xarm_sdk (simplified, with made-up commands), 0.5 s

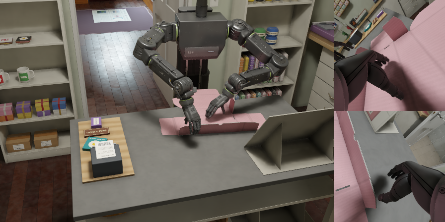R 629 -150 85, -20 -13 -97, 82 53 -24, 56, tips 13 7 105, 18 74 106, 4 76 105, -10 78 102, -24 79 90. L 441 19 27, 0 0 -100, -23 97 0, 81, tips 12 10 103, 18 -89 104, 3 -90 105, -10 -90 102, -23 -88 86. Base. Camera 1923 -443 975, -85 12 -52, 13 99 1
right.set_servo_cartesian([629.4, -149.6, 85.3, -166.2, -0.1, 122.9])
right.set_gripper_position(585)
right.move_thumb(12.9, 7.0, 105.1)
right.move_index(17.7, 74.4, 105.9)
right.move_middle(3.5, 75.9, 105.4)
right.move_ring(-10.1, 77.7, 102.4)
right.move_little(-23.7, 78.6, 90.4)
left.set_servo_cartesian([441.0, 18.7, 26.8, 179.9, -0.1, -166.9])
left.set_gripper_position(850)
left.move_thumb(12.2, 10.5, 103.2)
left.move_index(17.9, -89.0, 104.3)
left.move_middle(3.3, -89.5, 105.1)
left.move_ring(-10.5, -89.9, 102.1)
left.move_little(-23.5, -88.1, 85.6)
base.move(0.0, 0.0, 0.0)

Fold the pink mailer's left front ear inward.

right.set_servo_cartesian([648.1, -161.2, 82.5, -166.0, -0.2, 130.0])
right.set_gripper_position(651)
right.move_thumb(13.0, 3.1, 104.7)
right.move_index(17.7, 76.6, 105.4)
right.move_middle(3.5, 76.9, 105.4)
right.move_ring(-10.2, 77.4, 102.4)
right.move_little(-23.6, 78.6, 90.3)
left.set_servo_cartesian([440.6, 12.9, 27.2, 180.3, -0.3, -175.2])
left.move_thumb(12.3, 9.8, 103.8)
left.move_index(17.6, -88.6, 104.3)
left.move_middle(3.3, -89.7, 105.1)
left.move_ring(-10.5, -90.0, 102.3)
left.move_little(-23.5, -87.6, 86.2)
